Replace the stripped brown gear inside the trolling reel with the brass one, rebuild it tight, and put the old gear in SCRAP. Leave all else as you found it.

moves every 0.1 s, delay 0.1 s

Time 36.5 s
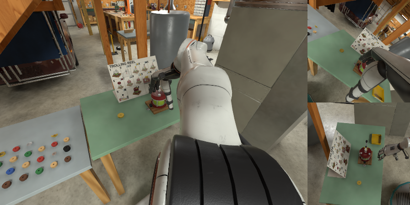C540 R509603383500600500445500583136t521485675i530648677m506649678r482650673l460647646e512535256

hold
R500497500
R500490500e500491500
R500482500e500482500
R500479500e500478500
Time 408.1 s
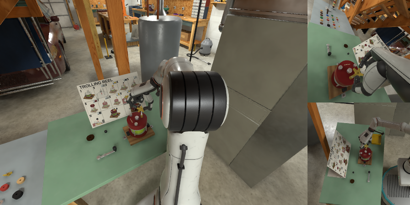C540 R480633393497600501403496523020t524538655i524595657m509564590r485561580l469559573e515536292

hold
R500502499
R500505499500500499500
R500506499
R500506499
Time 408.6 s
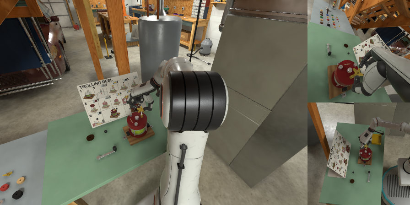C540 R480634393497600501403497523020t524538655i524595657m509564590r485561580l469559573e515536292

R501507499
R501509499
R500508500
R500506500
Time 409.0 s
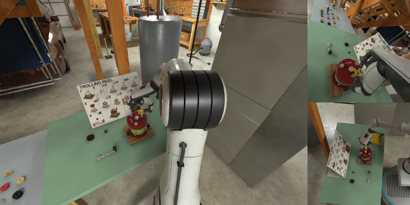C540 R480638393497600501403497523020t524538655i524595657m509564590r485561580l469559573e515537293

R500505499
R500504499
R500504499
R500504499
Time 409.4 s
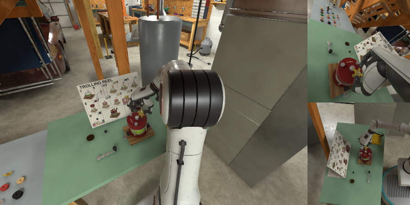C540 R480640393497600501403497523020t524538655i524595657m509564590r485561580l469559573e515537294

R501503500
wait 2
R500501499t500505498i501495498
Rt499500500i500499500
Rt500499500i500501500
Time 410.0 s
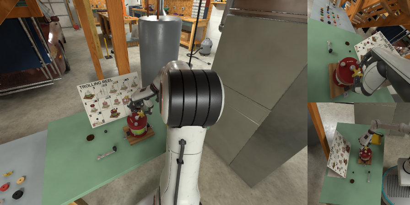C540 R480641393497600501403497523020t524538655i524595657m509564590r485561580l469559573e515537295

Rt500498500i500502500
Rt500497500i500503500
Rt500497500i500503500
Rt499496500i499505500m500498506r500499502l500499502
Ri499503500m500499508r501495505l501496505
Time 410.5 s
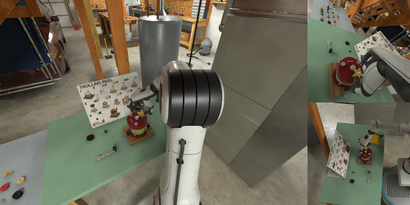C540 R480642393497600501403497523025t524535655i524598657m509564590r485561580l469559573e515537295

Rm500500508r500497509l502496505
Rm500500508r500499506l502497505
R501498500t500499501i500501501m500499507r500500504l501500502
R501495500t497494511i498507512m500499505r500500503l501500503
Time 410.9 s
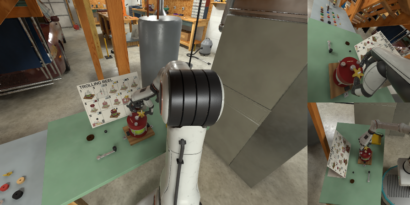C540 R480642393497600501403497523029t523532655i523601657m509563600r486557588l470555579e515537295

R501492499t497491517i498512521r500500503
R503491500500500501500t502486517i499513516m500500501r500500503l500500503
R506492501500500503500t502491510i500507507r500500503
R509495501501500504500t501495504m500500501l500501502
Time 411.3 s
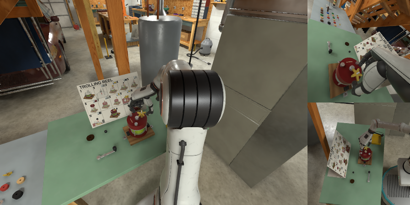C540 R481639394497600501403497523046t521521672i521614677m509562605r486557592l470555582e516537294

R511498502501500504500
R511499502501500504500
R511499502501500504500t499499500
R511498501501500505500
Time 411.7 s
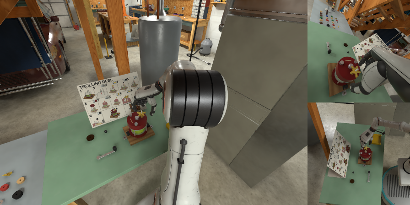C540 R485638395491600503403490523052t522516677i521617678m509562606r486557594l470555584e517537295

R512500502501500504500
R509503500500500503500
R506506499500500502500
R503508498
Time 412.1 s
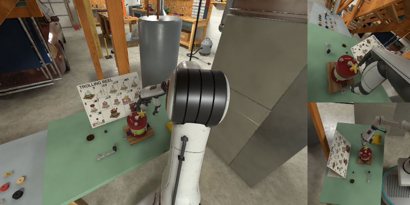C540 R489638395484599504404484523052t521515677i521617678m509562606r486557594l470555584e519537296

R502508497
hold
hold
hold
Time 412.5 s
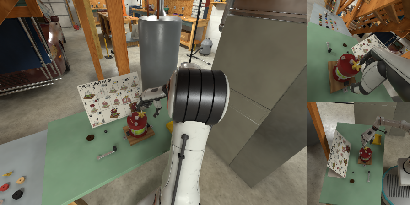C540 R490641395483599504404483523052t521515677i521617678m509562606r486557594l470555584e519538297

R504499501
R509499503
R514500503
R517500500
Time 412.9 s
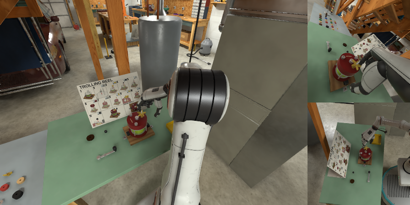C540 R492641395484599504404483523053t521515677i521618678m509562606r486557594l470555584e520538298

R519500493
R517499485
R510499479i501497500
R502500476
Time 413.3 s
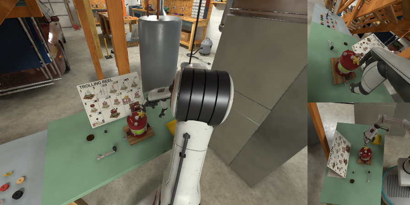C540 R500641393483599504404483523053t521515677i521619678m509562606r486557594l470555584e521538297

R492500477
R484500482
R478499491
R476499500i500502500
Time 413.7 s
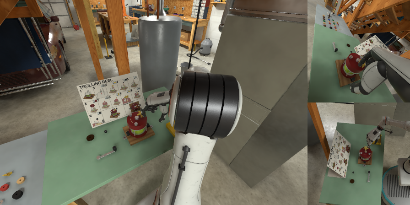C540 R497641384484599505404483523051t521515677i522614678m509562606r486557594l470555584e519536289

R479500510i500503500
R484500518i500504500
R494499523i500504500
R504499523
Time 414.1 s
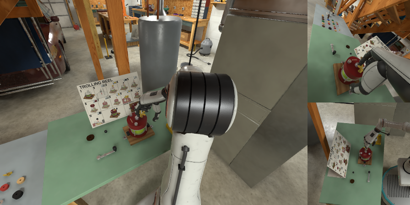C540 R488641387484599503404484523052t521515677i522615678m509562606r486557594l470555584e518536291

R514499519i499502500
R520500512
R523500502i499499500
R523500493i499497500
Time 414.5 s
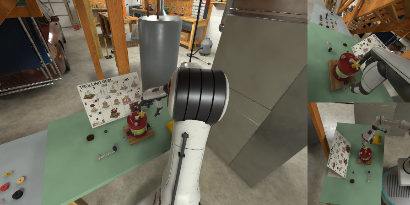C540 R493641395484599503404483523054t521515677i522620678m509562606r486557594l470555584e520538299

R518499485
R510499478i500496500
R500499476i501496500
R491500477i501497500
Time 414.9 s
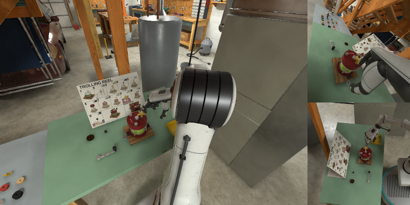C540 R500641390483598504404483523053t521515677i520619678m509562606r486557594l470555584e521537294

R482500483
R477500492i501501500
R477499502
R479499511i500504501
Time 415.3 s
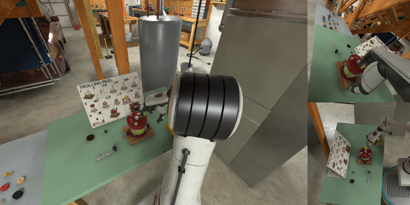C540 R494641383484599504404483523051t521515677i521613678m509562606r486557594l470555584e518535288

R486499519
R495500523i500504500
R506500522
R514499518
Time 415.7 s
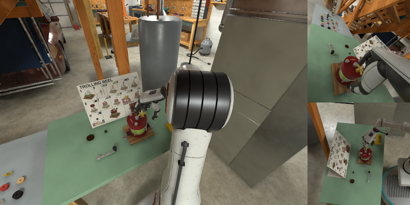C540 R488641391484599503404484523053t521515677i522617679m509562606r486557594l470555584e518537294

R521499510i499500500
R524499502i499498500
R522500492
R517500484i500496500
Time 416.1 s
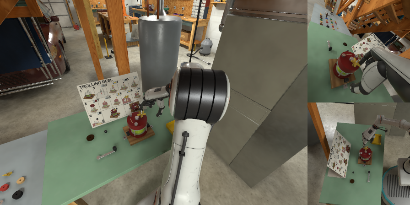C540 R496641395484599504404483523054t521515677i521621678m509562606r486557594l470555584e521538299

R509500478
R500499475i501496500
R489499478
R481500483
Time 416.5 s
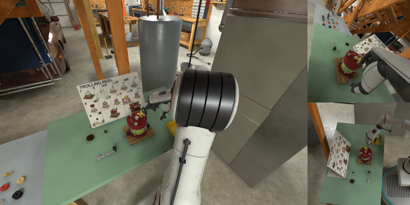C540 R500641387483598505404483523052t521515677i521616678m509562606r486557594l470555584e520536292

R477500493
R477499503i500502500
R481499512i500504500
R487500519
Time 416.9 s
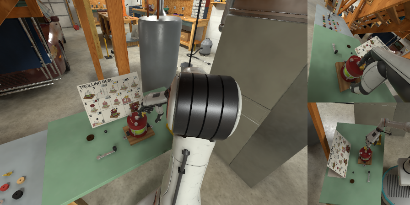C540 R491641384484599504404484523051t521515677i522613678m509562606r486557594l470555584e518536288

R497500522i499504500
R506499523
R515499518
R521499511
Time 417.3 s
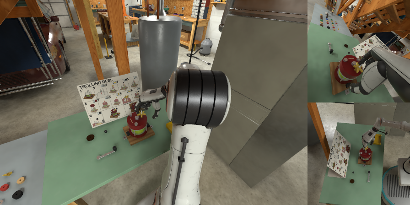C540 R489641393484599503404484523053t521515677i522619678m509562606r486557594l470555584e519537296

R524499500
R522500491i500497500
R516500482
R508500477i501496500
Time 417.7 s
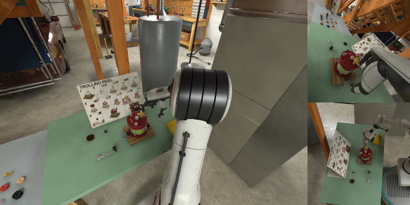C540 R498641394483599504404483523054t521515677i521620678m509562606r486557594l470555584e521538298

R498499476
R489500478i501498500
R480500485
R477499494
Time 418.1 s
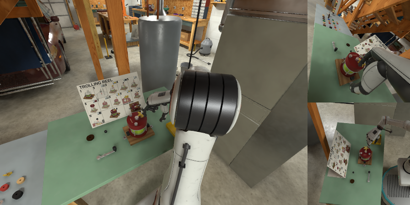C540 R498642385484599505404483523052t521515677i521615678m509562606r486557594l470555584e520536290

R478499505
R480500513i500503500
R488500517i499504500
R495499516i499504500
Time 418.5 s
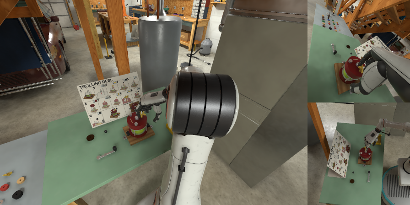C540 R489642386484599504404484523051t521515677i522614678m509562606r486557594l470555584e518536290

R500499510
Ri499502500
hold
hold
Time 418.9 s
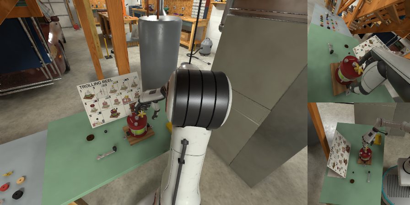C540 R488642390484599503404484523053t521515677i521618678m509562606r486557594l470555584e518537294

R502500505
R505500511i500499500
R509500512
R510499508
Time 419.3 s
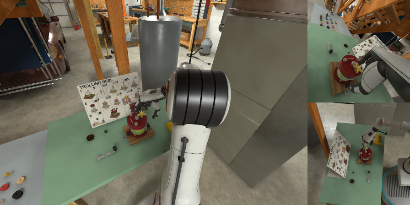C540 R489642393484599504404483523054t521515677i521619678m509562606r486557594l470555584e519537296

R510499505i500497500
R510499504
R509499502i499492499
R509499501i498490499
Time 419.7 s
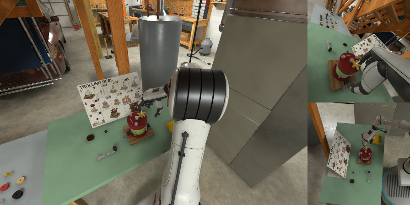C540 R492642395483599503404483522056t521515677i522624678m509562606r486557594l470555584e520538299

R508499501i498488500
R507499501i498485500
Ri499483500
Ri499481500
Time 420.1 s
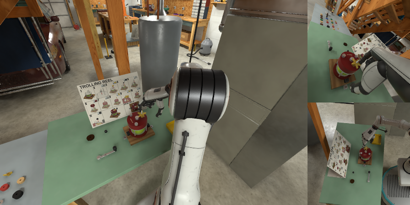C540 R494642396484599503404483522057t521515677i521626678m509562606r486557594l470555584e521538299

Ri499480500
Ri499478499
Ri500477499
Ri500476499
R504499501i500475499
R500499501i500474498
R498497500i501474498
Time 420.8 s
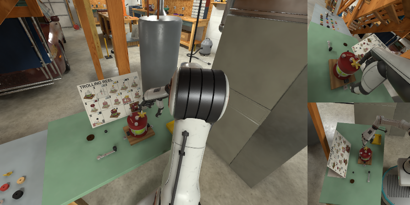C540 R493642396483599503404483522055t521515677i521623678m509562606r486557594l470555584e521538299

R497495499i501476498
R497491498
R498485498
R500479499i502485498
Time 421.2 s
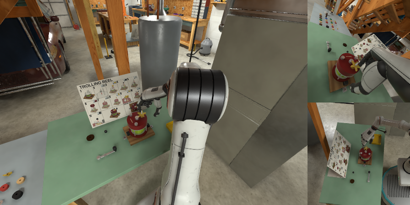C540 R490640395484599503404484523050t521515677i520612678m509562606r486557594l470555584e520538298

R501477499i501500500
R499477500i499515502
R499480500i499517502
R500486500i500512501
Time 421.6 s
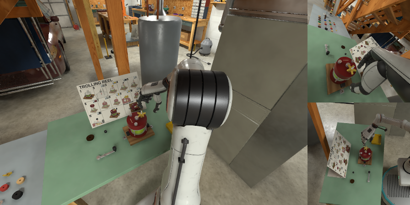C540 R490631396484599504404483523046t521516677i522604677m509562606r486557594l470555584e519537294

R500494499
Ri500502500
hold
hold
R500499499t500499500i500502500m500500501
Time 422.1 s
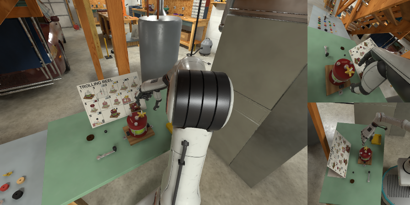C540 R490628396484599504404483523052t521515677i521617678m509562606r486557594l470555584e518537293

Rt500493501i502510501m499501516
Rt500482501i507521501m498513544
Rt500476499i508522500m498553564
Rt500478497i509519497m501582550
Ri506511498m502558524
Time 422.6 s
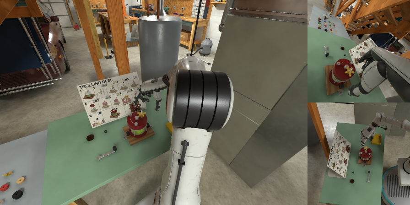C540 R490627396484599504404483523090t521497678i528638679m507579656r486557594l470555584e518537293

Rm502532502
Rm501513499
hold
hold
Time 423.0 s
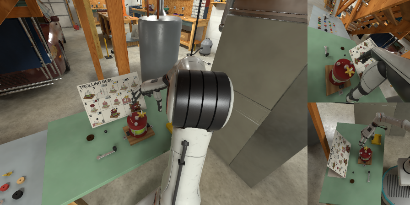C540 R490627396484599504404483523136t521485675i534649677m509645678r486557594l470555584e518537293

hold
hold
R500494499
R500489499
R499486498
